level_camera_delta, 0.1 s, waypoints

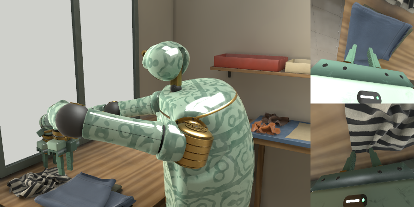R -492 648 1423, -9 99 7, -63 0 -78, 40. L -322 518 1084, 0 100 0, 45 0 89, 33. Base. Camera 685, 0 25 97, 100 1 0

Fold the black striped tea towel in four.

R501503503501508500496 L500501500 B500500500
